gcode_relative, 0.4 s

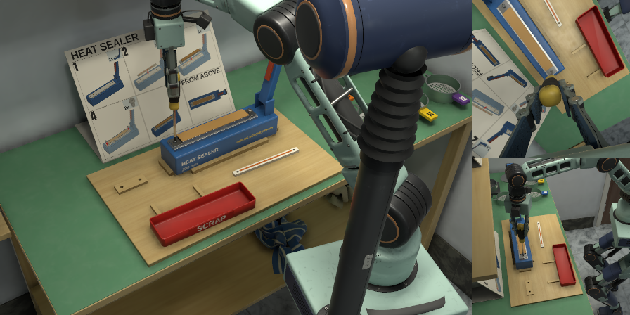R 563 269 1017, 0 -1 -100, -100 10 0, 31. Camera -561 508 1806, 70 -25 -66, -32 -95 2

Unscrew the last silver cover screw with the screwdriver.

G91 G1 X1.6 Y2.3 Z0.1 A0.4 B0.1 C51.4 S0.3
